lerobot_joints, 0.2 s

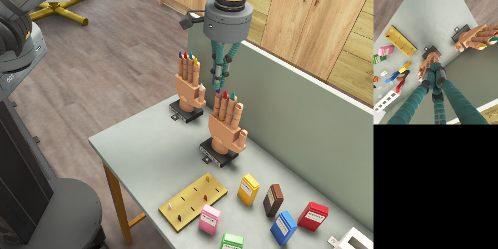R joints 19 -33 46 62 -25 85 -58, 657 62 248, 0 0 -100, -73 68 0, 3. Torso joints 829. Base. Camera 625 -529 682, -5 70 -71, 99 11 4
{"j1.pos": 19.3, "j2.pos": -33.5, "j3.pos": 45.8, "j4.pos": 62.2, "j5.pos": -24.7, "j6.pos": 85.5, "j7.pos": -57.6, "grip.pos": 2, "t1.pos": 828.9, "forward.pos": 0.0, "left.pos": 0.0, "turn_left.pos": 0.0}

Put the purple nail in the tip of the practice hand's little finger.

{"j1.pos": 19.6, "j2.pos": -33.8, "j3.pos": 46.2, "j4.pos": 62.6, "j5.pos": -24.3, "j6.pos": 84.4, "j7.pos": -57.1, "grip.pos": 0, "t1.pos": 828.9, "forward.pos": 0.0, "left.pos": 0.0, "turn_left.pos": 0.0}
